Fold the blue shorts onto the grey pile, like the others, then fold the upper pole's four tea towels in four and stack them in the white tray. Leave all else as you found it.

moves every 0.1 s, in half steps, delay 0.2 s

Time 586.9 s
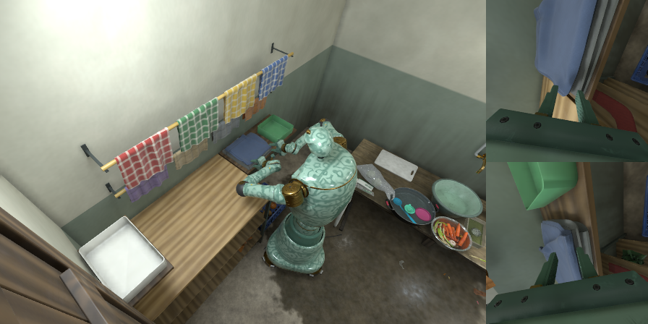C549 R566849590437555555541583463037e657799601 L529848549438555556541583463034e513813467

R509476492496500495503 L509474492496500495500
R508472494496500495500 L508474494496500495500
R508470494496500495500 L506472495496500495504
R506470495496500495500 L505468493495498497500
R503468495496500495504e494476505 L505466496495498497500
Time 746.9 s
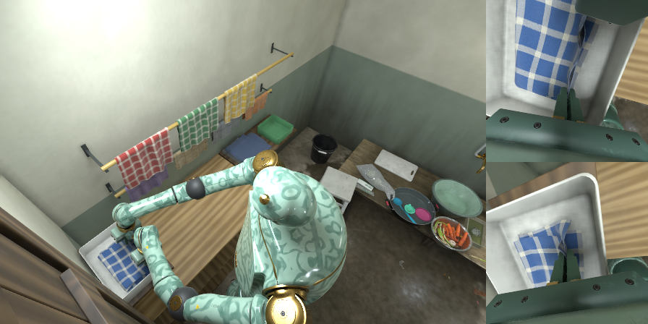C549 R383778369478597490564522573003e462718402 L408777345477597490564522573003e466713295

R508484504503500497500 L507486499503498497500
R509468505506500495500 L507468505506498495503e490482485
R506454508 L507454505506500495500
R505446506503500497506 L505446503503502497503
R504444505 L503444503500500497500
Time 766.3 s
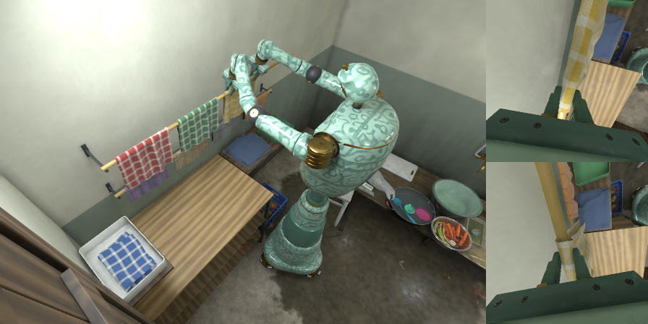C549 R520705591473594523570535439023e601681566 L485704551473593524570536439022e522681475

R500488500 L502490499
R500490500 L502490499
R500490500
R500492500501500502497 L500494500500500500497
R498494501501500502497 L500494500500500500497
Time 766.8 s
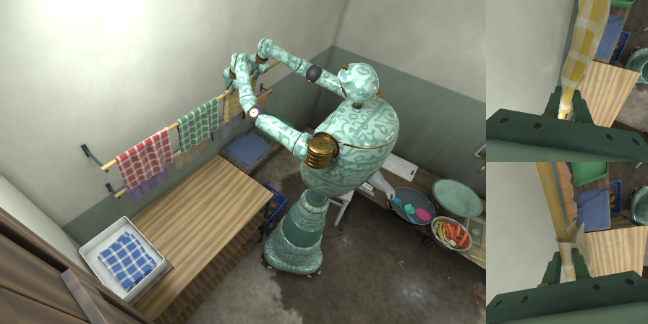C549 R521704591474594523571535438021e601680565 L486702551473593524570536439022e522681475

R498496501501500502497 L500496500500500500497
R500498500 L500498500500500500497
R500498500500500500497 L500498500500500500497
L500498500501500502497
R500496500500500500497 L500498500501500502497
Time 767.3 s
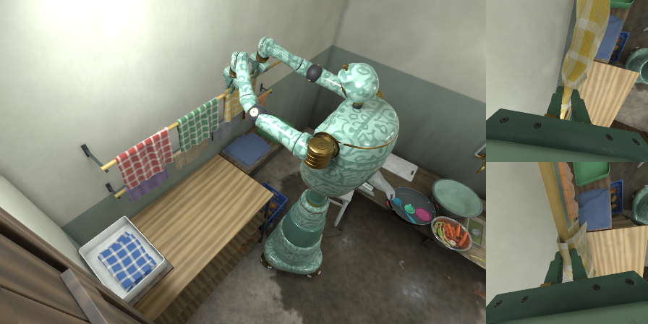C549 R521702591473593524570536439014e601679566 L486701550473594523571535439016e522680475

R502496499 L500498500500500500497
R502496499500500500497 L500496500500500500497
R502496499
L502496499500500500497
R502494499
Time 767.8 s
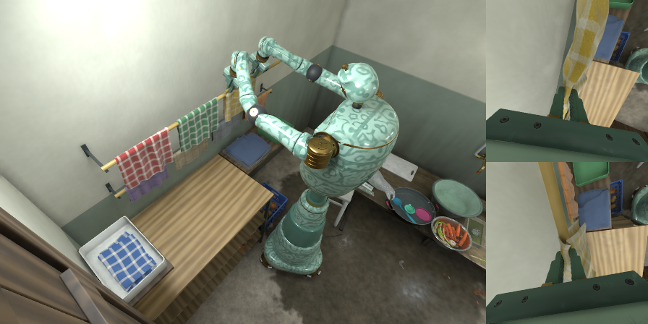C549 R521702591473593523570536438013e601679566 L486700550473593524570536439011e522680475

R503494497 L503496497500500500497
R503494497 L503496497
R503494497 L505498496
R505490496 L506496495
R505490496 L505494493
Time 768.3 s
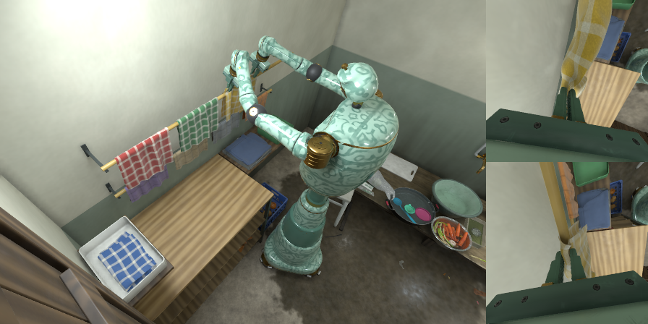C549 R521701591473593523570536438013e601679566 L486699550473593524570537439003e522679475

R503492497 L503494495
R502494499
hold
L503498500
hold
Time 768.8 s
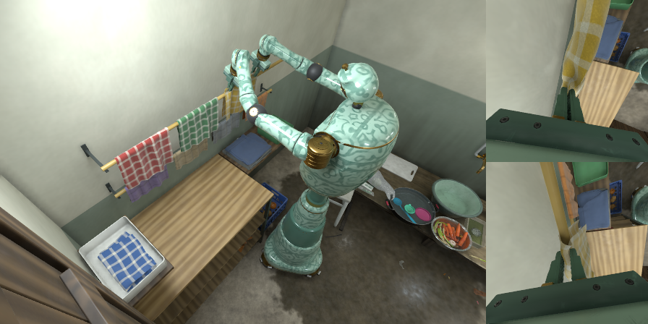C549 R522699590473593524570536438013e601678566 L487698550473593524570536439003e522679475

L502498499
hold
L500498497
hold
hold
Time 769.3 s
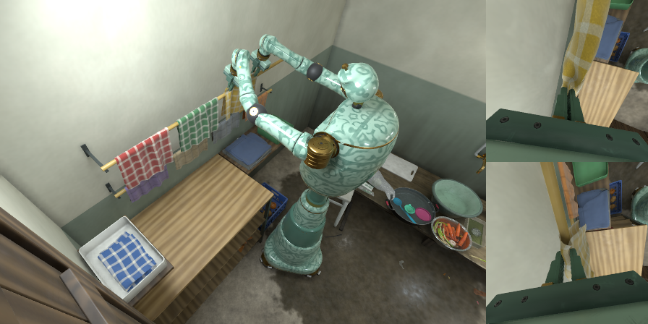C549 R522699590473593523570536438013e601678566 L487698550473593524570536439003e522679475

hold
R502500499500500500493
R502500499500500500493 L502498499
R502498499500500500495
R502498499
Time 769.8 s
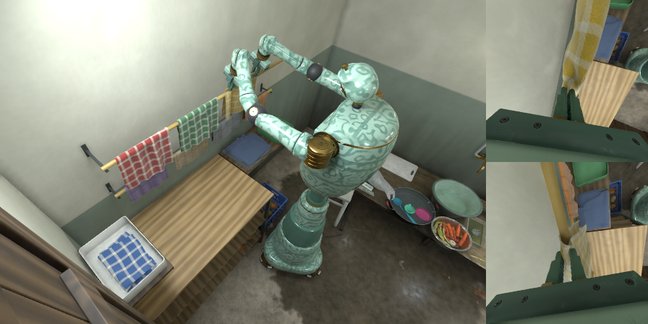C549 R522699590473593523570536438008e601678566 L487698549473593524570536439003e522679475

hold
hold
hold
hold
hold
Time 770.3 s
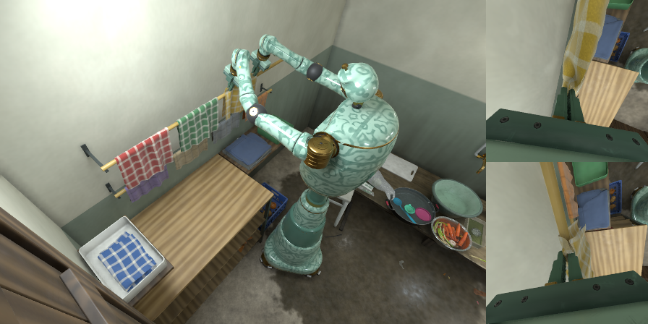C549 R522699590473593523570536438006e601678566 L487698549473593524570536439003e522679475

hold
hold
hold
R505484496503500503500 L505484496501500502500
R509466492505500506500 L509468492504500505500
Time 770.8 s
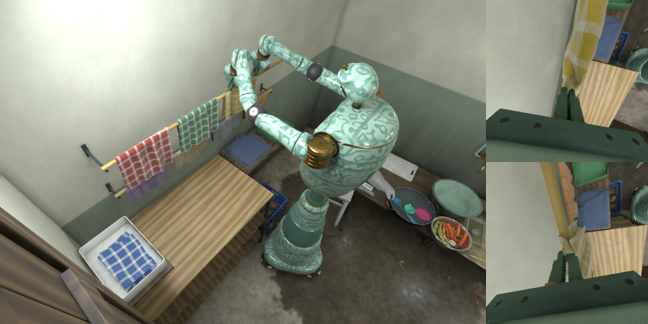C549 R522699590473593523570536438006e601678566 L487698549473593524570536439003e522679475

R515450490508500509500 L514450489506500508500
R517440486509500511500 L516440485509500511500
R519436485509500511500 L516434485509500511500
R519436485508500509500 L515436483508500509500
R520436486509500508500 L516436485508500509500
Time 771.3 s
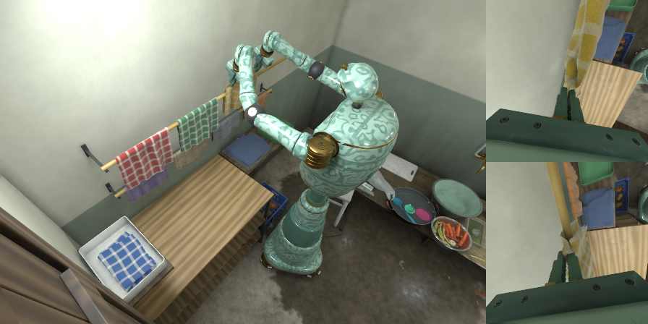C549 R525688588466590529567544441006e605675570 L490686547467590529568544441003e519676471

R519434485509500508500 L517434483508500509500
R519434485508500509500 L517434483508500509500
R520434484509500511500 L519434482508500509500
R525440483509500511500 L519438479509500511500
R526442481508500509500 L521442478509500511500
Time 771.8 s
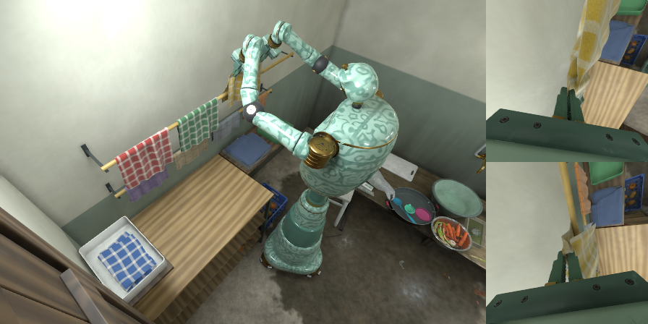C549 R530670584459584536563555445006e609668572 L494669543459584535563554445003e517668467

R527446476509500508500 L525446474508500509500
R528450472510500510500 L527448470509500511500e489464465
R535454467509500511500 L531452465509500511500e487464456
R537456463509500511500 L532456461509500511500
R529468469506500508500 L528466467508500506500
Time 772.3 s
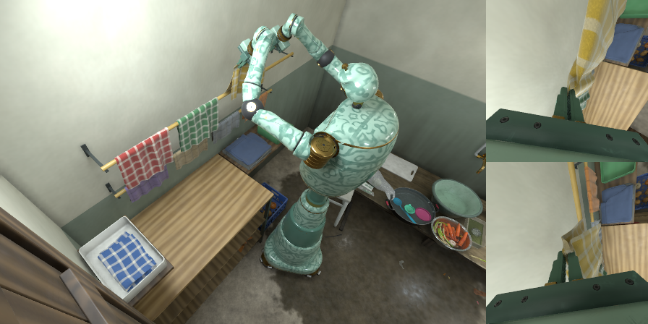C549 R538654577450575544556567451007e615660575 L501653535450575543556566451003e515660459

R522478479504500505500e524472504 L521478478504500505500
R511490491e518480503 L510490490
L502498499500500500500
R498500501500500500500
R499500498 L500500500
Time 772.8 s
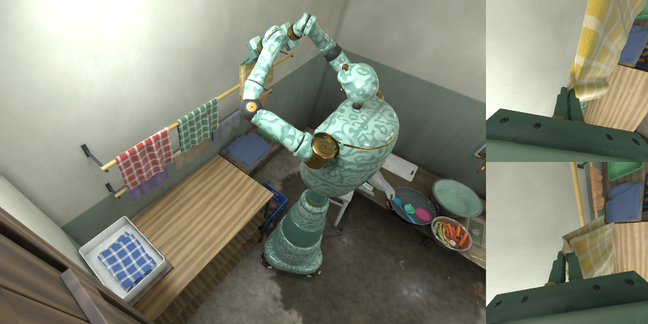C549 R543649572447571547553571453007e620655576 L506648530446571546553571453003e514656454

hold
hold
hold
hold
hold
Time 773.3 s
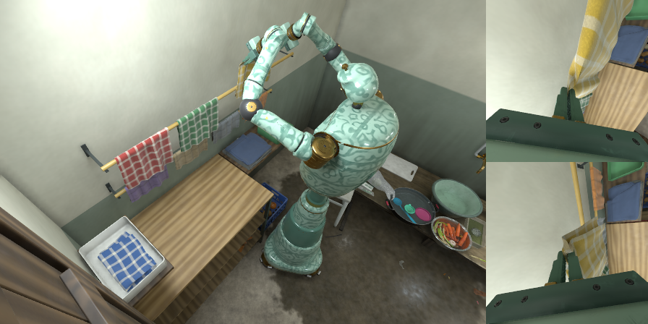C549 R542649572447571547553571453007e620655576 L506648530447571546553570453003e514656454

hold
hold
hold
hold
hold
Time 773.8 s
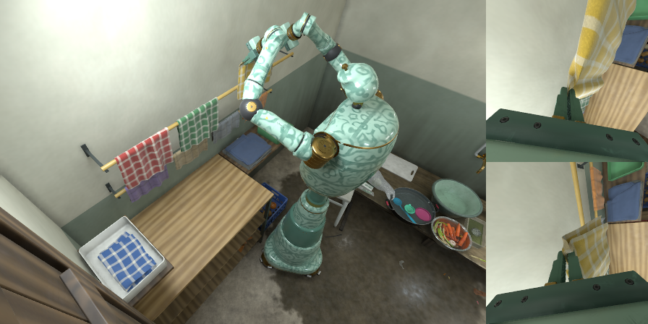C549 R542649572447571547553571453007e620655576 L506648530447571546553570453003e514656454

hold
hold
hold
hold
hold
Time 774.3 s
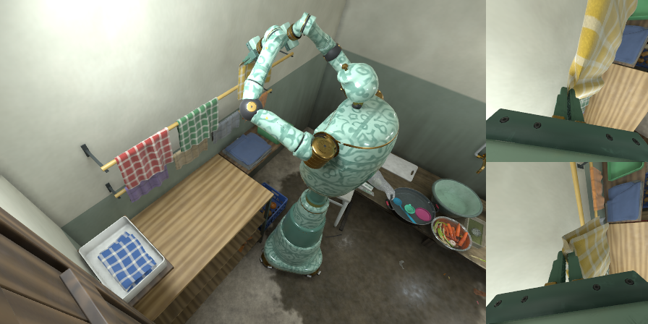C549 R542649572447571547553571453007e620655576 L506648530447571546553570453003e514656454

hold
hold
hold
hold
hold
